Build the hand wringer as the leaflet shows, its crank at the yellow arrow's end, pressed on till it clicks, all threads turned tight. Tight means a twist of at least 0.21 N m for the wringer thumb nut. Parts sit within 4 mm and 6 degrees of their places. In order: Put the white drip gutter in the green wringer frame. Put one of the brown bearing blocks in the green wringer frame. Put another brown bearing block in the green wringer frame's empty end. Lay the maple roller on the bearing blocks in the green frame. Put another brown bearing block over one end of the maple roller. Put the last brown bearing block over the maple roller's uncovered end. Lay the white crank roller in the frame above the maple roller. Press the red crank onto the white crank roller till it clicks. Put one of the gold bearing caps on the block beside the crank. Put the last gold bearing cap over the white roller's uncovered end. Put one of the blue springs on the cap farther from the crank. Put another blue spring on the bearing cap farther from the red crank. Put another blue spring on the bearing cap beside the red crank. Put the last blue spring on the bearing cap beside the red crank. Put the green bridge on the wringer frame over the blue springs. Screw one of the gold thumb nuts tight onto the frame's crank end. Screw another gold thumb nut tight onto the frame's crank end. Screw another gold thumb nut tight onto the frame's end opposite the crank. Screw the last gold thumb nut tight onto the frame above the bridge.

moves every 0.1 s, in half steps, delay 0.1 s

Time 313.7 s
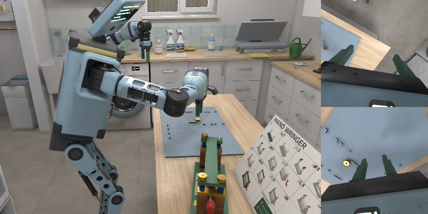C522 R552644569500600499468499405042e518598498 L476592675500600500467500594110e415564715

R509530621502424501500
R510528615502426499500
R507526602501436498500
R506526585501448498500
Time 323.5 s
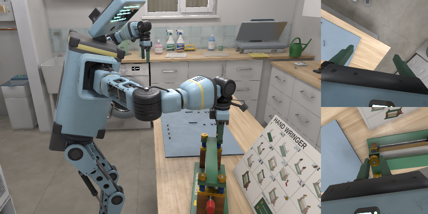C522 R562632482500600499481499402027e492581450 L476592675500600500467500594110e415564715

R500502500500608500500
R498502499500608500500
R498502499500610500500
R498502499502610501500e500496500
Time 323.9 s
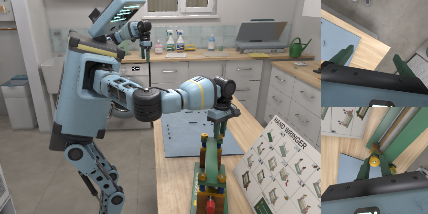C522 R562632483500600499416500446027e492581450 L476592675500600500467500594110e415564715

R500502500502608501500
R500502500500608500500
R498502499500608500500
R498502499502606501500
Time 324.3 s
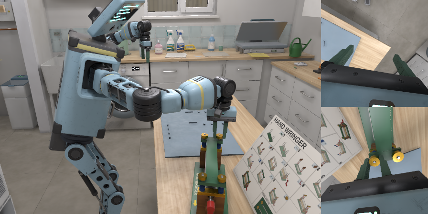C522 R562632483500600499403500524027e492581451 L476592675500600500467500594110e415563715

R498502499502588501500
R498502499500566500500
R498502499499536502500
hold
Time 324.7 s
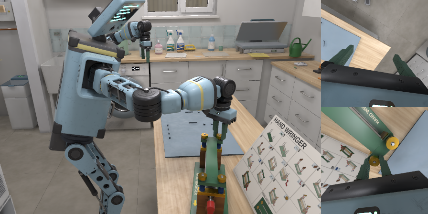C522 R562632483500600499433501574027e491581450 L476592675500600500467500594110e415563715

hold
R498502499500476500510
R498502499500450500508
R498502499499422502500e500494500
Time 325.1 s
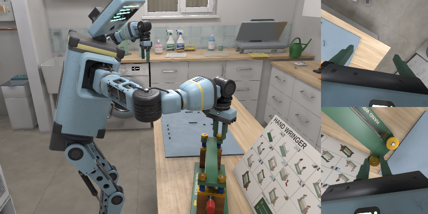C522 R562632482500600499426501567034e491581450 L476592675500600500467500594110e415563715

R500498500500404500500
R502498501500396500500
R500500500500396500500
R500500500500396500500
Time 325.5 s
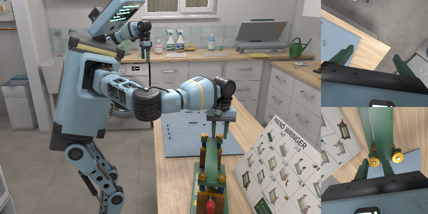C522 R562632482500600499400500503035e491581450 L476592675500600500467500594110e415563715

R501500498500396500500
R500500500500396500500
R500500500500396500500
R500500500501394498500
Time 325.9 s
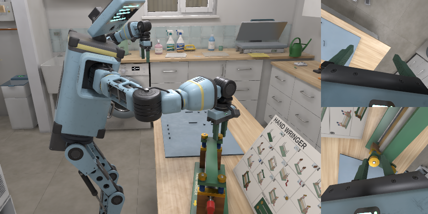C522 R562632482499600499427499432035e492581451 L476592675500600500467500594110e415563715

R502500501501396498500e499492498
R500500500500396500500
R500500500500396500500
R500500500501396498500
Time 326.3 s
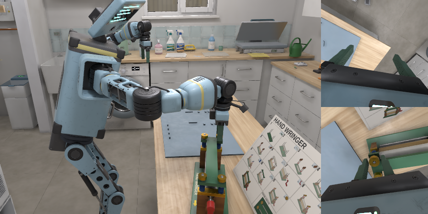C522 R562632482499600499496499400035e492580450 L476592675500600500467500594110e415564715

R500500500501396498500
R500500500498396499500
R500500500498396499500
R500500500500394500500
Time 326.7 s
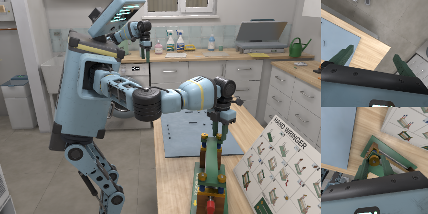C522 R562632482500600499567499426035e491581450 L476592675500600500467500594110e415564715

R500500500500394500500
R500500500500396500500
R500500500500396500500e500494500
R500500500500396500500
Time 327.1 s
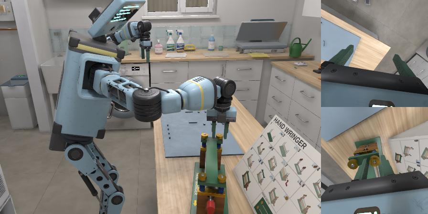C522 R562632482500600499600500495035e491581450 L476592675500600500467500594110e415564715

R500500500500396500500
R500502500500396500500
R500500500500396500500
R500500500500396500500
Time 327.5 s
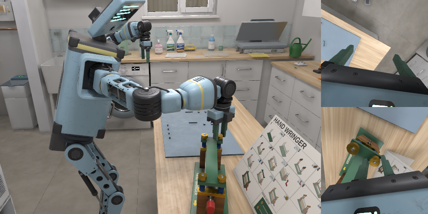C522 R562632482500600500575500566035e491581450 L476592675500600500467500594110e415564715

R500500500500394500500
R500500500500394500500
R500500500498398499500e500492500
R500500500498416499500
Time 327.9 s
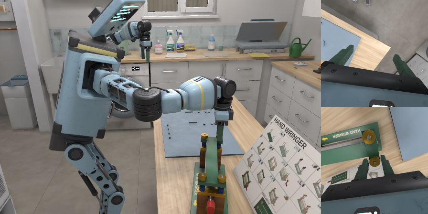C522 R562632482499600499506501600035e492581450 L476592675500600500467500594110e415564715

R500498500500442500483
R500502500500490500500
R500500500500536500500
R500500500500574500500
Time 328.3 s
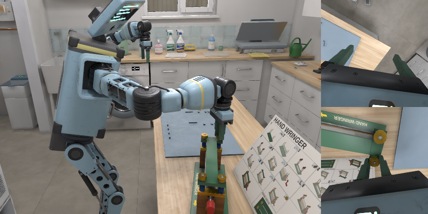C522 R562632482500600499480501598026e492580450 L476592675500600500467500594110e415563715

R500500500500596500500
R500500500500604500492
R501500498500604500500
R501500498500604500500
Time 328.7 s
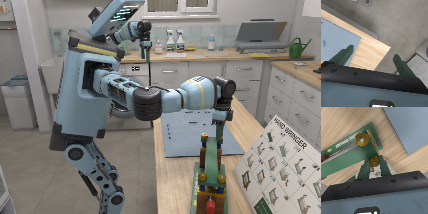C522 R562632483500600499547501588025e492580451 L476592675500600500467500594110e415563715

R501500498500604500500
R501500498500606500500
R501500498500606500500e497492497
R501500498500604500500
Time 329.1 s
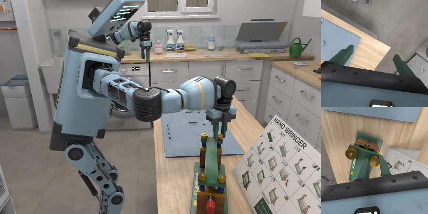C522 R562632483500600499596501529025e492581451 L476592675500600500467500594110e415563715

R499500498500604500500
R499500498500606500500
R499500498500606500500
R499500498500606500500
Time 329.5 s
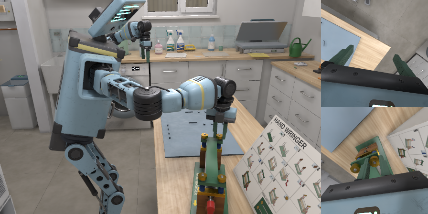C522 R562632483500600499589500454025e492580451 L476592675500600500467500594110e415564715

R499500498500606500500
R499500498500604500500
R498500499500604500500
R498500499500606500500
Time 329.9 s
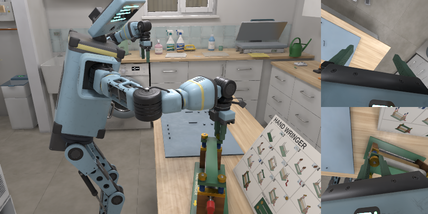C522 R562633483500600499531499405025e492581451 L476592675500600500467500594110e415564715

R498500499500606500500
R498500499500604500500e497492497
R498500499500604500500
R498500499500604500500
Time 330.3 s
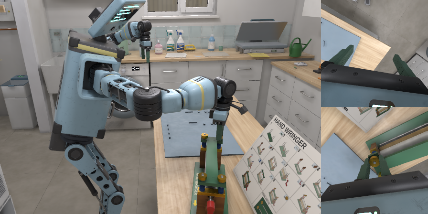C522 R562633482500600499455499411025e492581451 L476592675500600500467500594110e415564715

R498500499502604501500
R498500499502604501500
R498500499500606500500
R498500501500606500500
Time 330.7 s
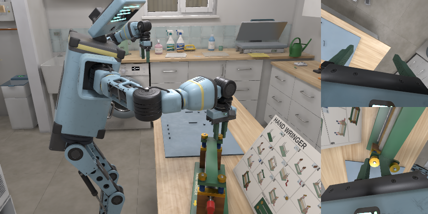C522 R562633482500600499405499468025e492581450 L476592675500600500467500594110e415564715

R498500501500606500500
R500500500500604500500
R500500500500600500500
R500500500500586500500
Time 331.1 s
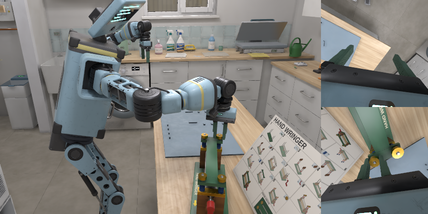C522 R562633482500600499410500544025e492581450 L476592675500600500467500594110e415564715

R500500500500564500500
R500500500500536500500
hold
hold
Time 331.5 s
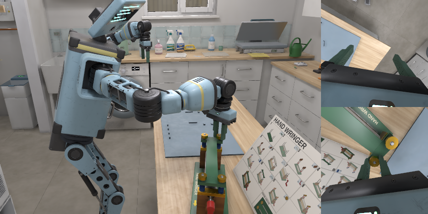C522 R562633482500600499434501575025e492582450 L476592675500600500467500594110e415564715

hold
R500500500500476500510
R500500500500448500500e500494500
R500500500500424500500
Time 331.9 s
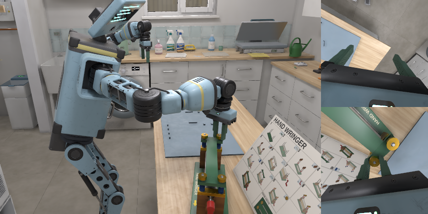C522 R562633482500600499426500567033e492582450 L476592675500600500467500594110e415564715

R500500500500406500500
R500502500500396500500
R500500500500396500500
R500500500500396500500
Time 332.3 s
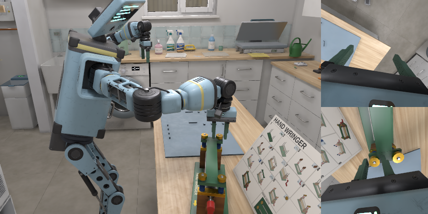C522 R562633482500600499400500503035e492581450 L476592675500600500467500594110e415564715

R500500500500396500500
R500500500500396500500e500496500
R500500500500394500500
R500498500501396498500
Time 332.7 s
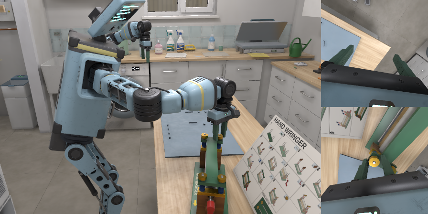C522 R562633482499600499427499432035e492581451 L476592675500600500467500594110e415564715

R500502500500396500500
R500500500500394500500
R500500500500394500500
R500500500501396498500e499492498
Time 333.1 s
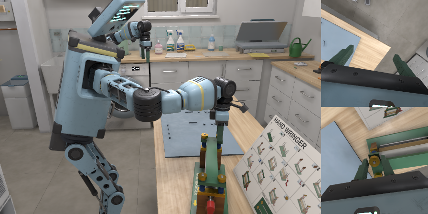C522 R562633482499600499496499400035e492581451 L476592675500600500467500594110e415564715

R500500500501396498500
R500498500500396500500
R500500500500396500500
R500500500500396500500
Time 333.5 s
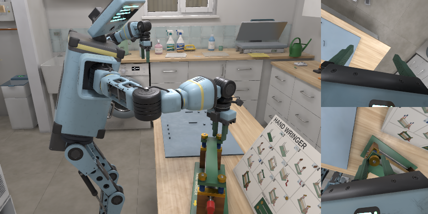C522 R562633482500600499567500426035e491580450 L476592675500600500467500594110e415564715

R500500500500394500500
R500500500500394500500
R500500500500396500500
R500500500500396500500
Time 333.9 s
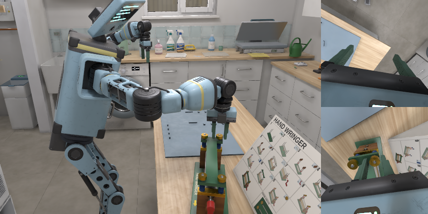C522 R562633482499600499600501495035e492581450 L476592675500600500467500594110e415564715

R500500500501396498500
R500500500501394498500e499492498
R500500500498396499500
R500500500498396499500
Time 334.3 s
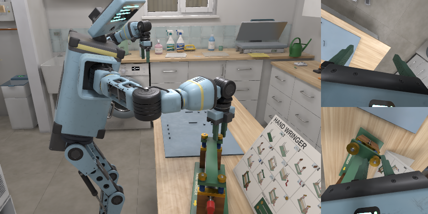C522 R562633482500600500574500567035e491580450 L476592675500600500467500594110e415564715

R500500500500396500500
R500500500500394500500
R500500500500398500500
R500500500500416500500
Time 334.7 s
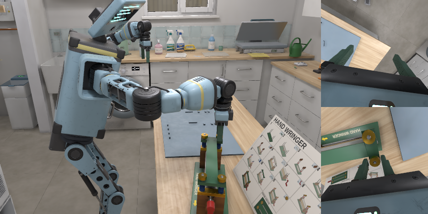C522 R562633482500600499506501600035e491580450 L476592675500600500467500594110e415564715

R500500500500440500483
R500500500500488500500
R500500500500536500500
R500500500500574500500
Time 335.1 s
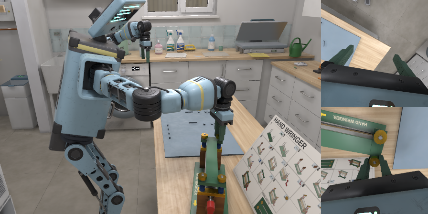C522 R562633482500600500485500599027e491581450 L476592675500600500467500594110e415564715

R500500500500596500500
R500500500499604502500e503494503
R501500498499604502500
R501500498500604500500
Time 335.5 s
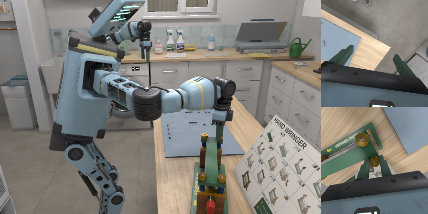C522 R562633483499600499547501588027e492581450 L476592675500600500467500594110e415564715

R501500498500604500500
R501500498500606500500
R501500498500606500500
R501500498500604500500
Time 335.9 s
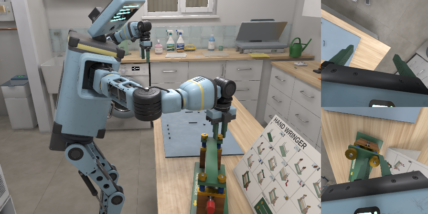C522 R562633483500600500595500530027e492581451 L476592675500600500467500594110e415563715

R499500498500604500500
R499500498500604500500
R499500498500606500500e499492498
R499500498500606500500
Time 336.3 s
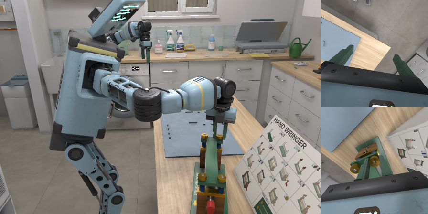C522 R562633483500600499589500454027e492581450 L476592675500600500467500594110e415563715

R499500498500606500500
R499500498499604502500
R499500498499604502500
R498500499502604501500
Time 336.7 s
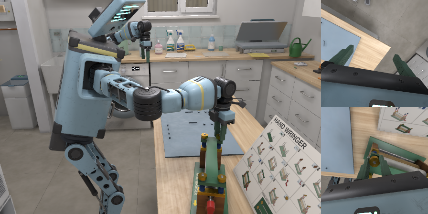C522 R562633483500600499531499405027e492581450 L476592675500600500467500594110e415564715

R498500499502604501500
R498500499500606500500
R498500499499606502500
R498500499501606502500
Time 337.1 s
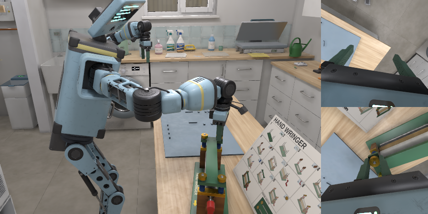C522 R562633482500600499455499411027e492581450 L476592675500600500467500594110e415564715

R498500499500604500500
R498500499500604500500e497492497
R498500499500604500500
R498500499502606501500
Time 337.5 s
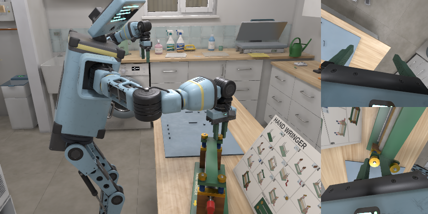C522 R562633482500600499405500468027e492581450 L476592675500600500467500594110e415564715

R498500499502606501500
R500500500500604500500
R500500500500600500500
R500500500500586500500
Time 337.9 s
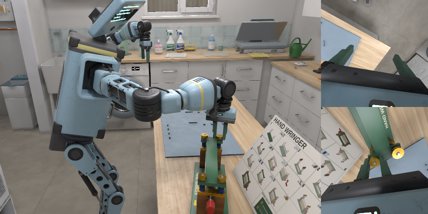C522 R562633482500600499410500544027e491581450 L476592675500600500467500594110e415564715

R500500500500564500500
R500500500500536500500
hold
hold
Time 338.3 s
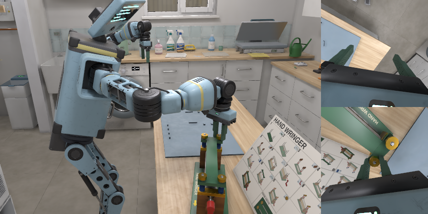C522 R562633482500600499434501575027e491581450 L476592675500600500467500594110e415564715

hold
R500500500500476500510
R500500500500448500508
R500500500500424500500
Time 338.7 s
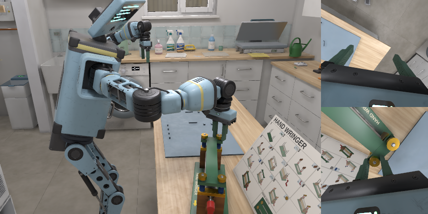C522 R562633482500600499425501567037e491581450 L476592675500600500467500594110e415564715

R500500500500406500500
R500500500500398500500
R500500500500394500500e500494500
R500500500500396500500
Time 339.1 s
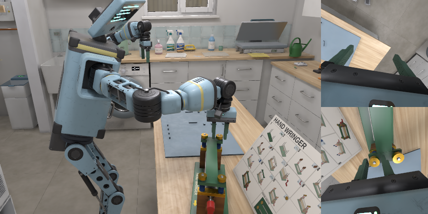C522 R562633482500600499400500503035e491582450 L476592675500600500467500594110e415564715

R500500500500396500500
R500502500500394500500
R500500500501396498500
R500500500501396498500
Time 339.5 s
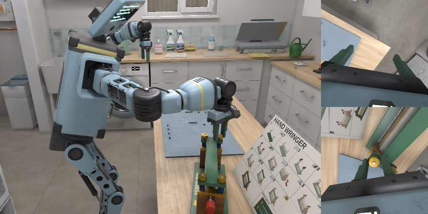C522 R562633482500600500427499432035e492581451 L476592675500600500467500594110e415564715

R500500500498396499500
R500500500498396499500
R500500500500394500500e502494501
R500498500500394500500
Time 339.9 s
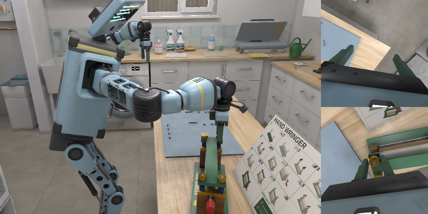C522 R562633482500600499496499400035e492581451 L476592675500600500467500594110e415564715

R500498500500396500500
R500500500500396500500
R500500500500396500500
R500500500500396500500
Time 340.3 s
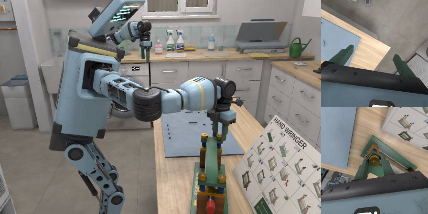C522 R562633482500600499567500426035e492581451 L476592675500600500467500594110e415564715

R500500500500396500500
R500502500500394500500
R500502500500394500500e497492497
R500500500500396500500
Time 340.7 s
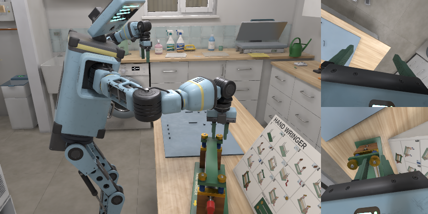C522 R562633482500600499600500495035e492581451 L476592675500600500467500594110e415564715

R500498500500396500500
R500500500500396500500
R500500500500396500500
R500500500500394500500
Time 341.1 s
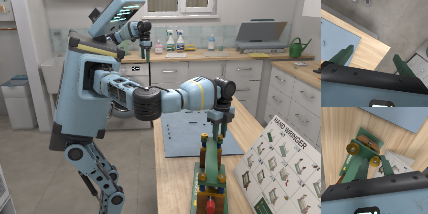C522 R562633482500600499575501567035e492580450 L476592675500600500467500594110e415564715

R500500500500394500500
R500500500500396500500
R500500500500398500500
R500500500500414500500
